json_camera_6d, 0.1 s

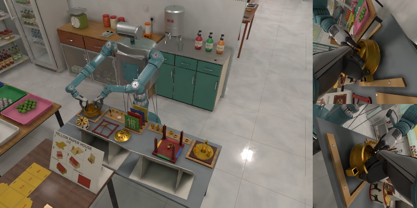R -659 43 2061, 0 95 31, 100 0 -2, 3, tips 14 36 124, 23 52 125, 4 56 125. L -525 42 2059, 1 95 31, 100 -1 -1, 2, tips 13 -38 123, 17 -52 125, 4 -58 125. Base. Camera 1404, -1 -77 -64
{"right": {"position": [-0.659, 0.043, 2.061], "rotation": [0.016, -0.312, 0.950, 1.000, 0.004, -0.016], "gripper": 0.003, "thumb": [0.014, 0.036, 0.124], "index": [0.023, 0.052, 0.125], "middle": [0.004, 0.056, 0.125]}, "left": {"position": [-0.525, 0.042, 2.059], "rotation": [0.005, -0.314, 0.949, 1.000, -0.006, -0.008], "gripper": 0.002, "thumb": [0.013, -0.038, 0.123], "index": [0.017, -0.052, 0.125], "middle": [0.004, -0.058, 0.125]}, "base": [0.000, 0.000, 0.000]}

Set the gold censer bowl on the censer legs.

{"right": {"position": [-0.658, 0.036, 2.056], "rotation": [0.015, -0.312, 0.950, 1.000, -0.002, -0.017], "gripper": 0.000, "thumb": [0.018, 0.059, 0.115], "index": [0.019, 0.037, 0.118], "middle": [0.004, 0.048, 0.121]}, "left": {"position": [-0.526, 0.035, 2.055], "rotation": [0.004, -0.315, 0.949, 1.000, -0.002, -0.004], "gripper": 0.000, "thumb": [0.017, -0.058, 0.115], "index": [0.019, -0.037, 0.118], "middle": [0.004, -0.051, 0.121]}, "base": [0.000, 0.000, 0.000]}
